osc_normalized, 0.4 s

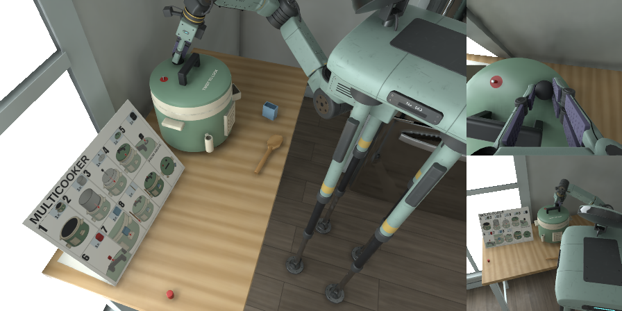R 676 284 270, 36 22 -91, 51 -86 -1, 29. Base. Camera -75 853 911, 41 -46 -79, -74 -67 0

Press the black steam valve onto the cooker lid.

[0.000, 0.000, 0.000, -0.002, 0.004, 0.001, 0.24, 0.000, 0.000, 0.000]
